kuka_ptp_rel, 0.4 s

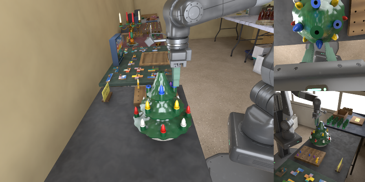R joints -33 9 90 0 80 14, 404 148 220, 0 0 -100, 33 -94 0, 28. Torso joints 301. Base. Camera 300 649 478, 40 -77 -50, -90 -42 -9

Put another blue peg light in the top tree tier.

PTP_REL {A1 5.61, A2 -1.84, A3 -3.42, A4 0.00, A5 5.27, A6 -13.59}
